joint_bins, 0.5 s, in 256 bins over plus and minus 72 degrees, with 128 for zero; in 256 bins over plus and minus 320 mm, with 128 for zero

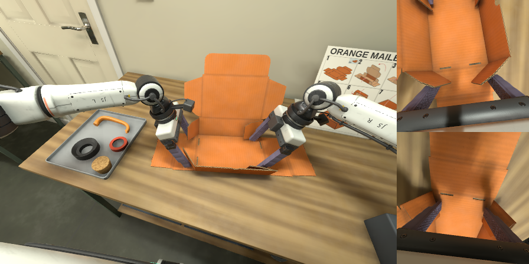R joints 71 41 -78 89 -89 76 -51, 497 -142 822, -3 34 -94, -100 -9 0, 114. L joints 79 40 -92 97 -90 65 -30, 478 97 818, 3 -34 -94, -100 -9 0, 116. Torso joints 331. Base. Head 9 49. Camera 146 12 1297, 65 10 -75, 15 -99 0

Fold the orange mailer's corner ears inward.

126 127 127 127 127 126 127 227 130 118 129 125 127 130 136 226 128 128 128 128 128 128
